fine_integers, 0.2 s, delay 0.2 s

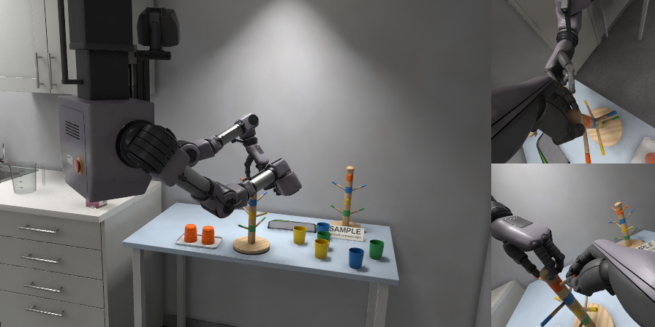R 683 109 1091, -20 88 -43, 97 24 5, 0, tips 17 46 123, 21 55 125, 5 47 123, -12 43 56, -28 40 51. L 674 179 1110, -6 20 -98, -31 93 21, 29, tips 16 -25 124, 22 -66 124, 5 -70 125, -12 -43 55, -28 -40 50. Base. Camera -418 -1198 1568, 59 78 -22, 80 -60 3
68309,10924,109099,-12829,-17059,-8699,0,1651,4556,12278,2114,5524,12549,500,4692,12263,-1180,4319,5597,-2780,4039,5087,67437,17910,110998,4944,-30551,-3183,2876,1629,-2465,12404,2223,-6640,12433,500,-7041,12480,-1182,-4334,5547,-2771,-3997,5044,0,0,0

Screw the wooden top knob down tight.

68329,11102,109187,-12811,-17085,-8688,0,1789,6265,11491,2026,4368,12096,500,4198,12016,-1172,4328,5599,-2761,4050,5089,67417,17844,110988,2280,-30988,-3185,1196,1529,-5765,11104,2223,-5640,12133,500,-5434,11901,-1163,-4344,5549,-2730,-3925,5096,8,-8,-1
